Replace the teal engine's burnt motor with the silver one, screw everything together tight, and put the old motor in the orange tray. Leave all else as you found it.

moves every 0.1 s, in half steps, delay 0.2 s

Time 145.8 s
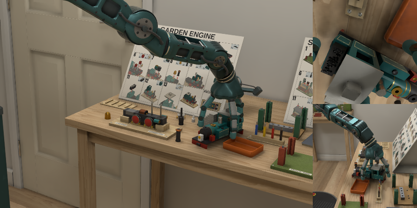C519 R551646626499600499427499432143t500417653i568539654m431540654e484562588

hold
R500492500e498494500
R500478500e498478500
R500460500e496470497
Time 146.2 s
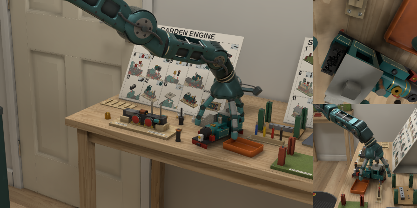C519 R551646626499600499427499432148t500416653i572542653m427542653e483562588

R498448500e490474496
R498450500e490472496
R498458500e496464499
R500462500e500458500
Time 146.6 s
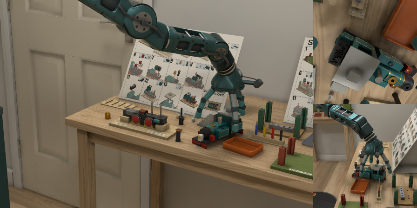C519 R551637626500600499427499432148t500416653i572542653m427542653e482556587

R500462500e500458500
R500468500e506450503
R500482500e510454504
Re506474503
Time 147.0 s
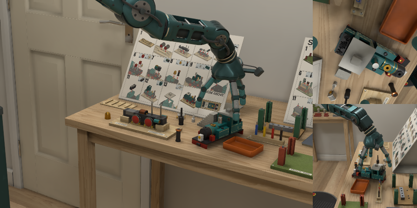C519 R551629626499600499427499432148t500416653i572542653m427542653e483547587

hold
hold
hold
R494496501500496500500t500502500i498499500m502499500
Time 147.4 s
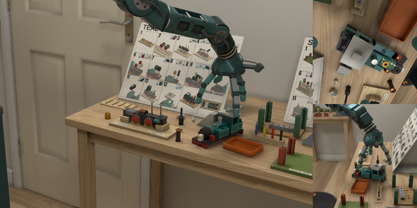C519 R551628626499600499427499432148t500416653i572542653m427542653e483544588

R483496503500488500500t500508500i494496500m506496500
R460500509500470500500t500512500i490494500m510494500
R440502516500452500500t500510499i490494499m509495499
R421506523500438500500t500508499i491495499m509495499
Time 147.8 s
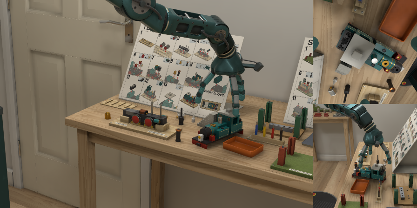C519 R549627626500600499431499428141t500421653i568539653m431540653e479550586

R410508525500428500500t500505500i490494500m509495500
R402510526502422500500t500505500i489494500m510494500
R404510526502422502500t500506500i489494500m511494500
R404510528500422502500t500508500i490494500m510494500
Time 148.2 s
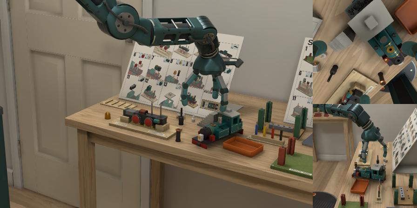C519 R532628631501600499470499405116t500431653i556532652m443533653e468562583

R404510528500422502500t500508500i489494500m510494500
R402510528500422502500t500508500i489494499m510494500
R404510526500424502500t500508500i490494495m510494497
R404510526500424502500t500509500i490494490m510494492
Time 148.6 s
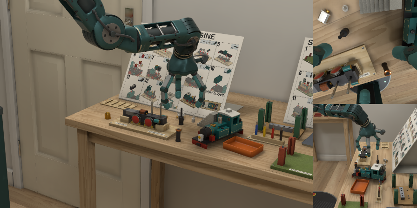C519 R512630636501600500525500403091t500440653i544525652m455526653e460566584

R407510525500426502500t500509500i489494486m510494488
R417508522500434502500t500511498i490494489m510494487
R434508519500446502500t500512493i491495493m510494491
R460514511500466502500t500512489i497498497m508496495
